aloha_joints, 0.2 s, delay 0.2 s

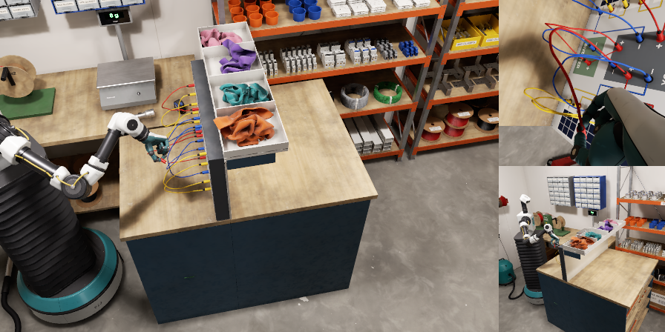R joints 27 59 102 41 -99 -35, 435 -582 295, -11 -64 -76, 86 32 -40, 2, tips 18 35 107, 19 57 108, 6 45 62, -10 43 56, -22 42 51. Torso joints 427. Base. Camera -225 -1795 1691, 46 49 -73, 71 -71 -3
[0.465, 1.038, 1.782, 0.713, -1.723, -0.604, 0.02, 0.018, 0.035, 0.107, 0.019, 0.057, 0.108, 0.006, 0.045, 0.062, -0.010, 0.043, 0.056, -0.022, 0.042, 0.051, 0.427, 0.000, 0.000, 0.000]

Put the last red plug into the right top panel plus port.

[0.779, 0.961, 1.450, 0.841, -1.604, -1.201, 0.00, 0.021, 0.060, 0.088, 0.024, 0.033, 0.089, 0.006, 0.044, 0.063, -0.010, 0.042, 0.056, -0.021, 0.041, 0.051, 0.427, 0.000, 0.000, 0.000]
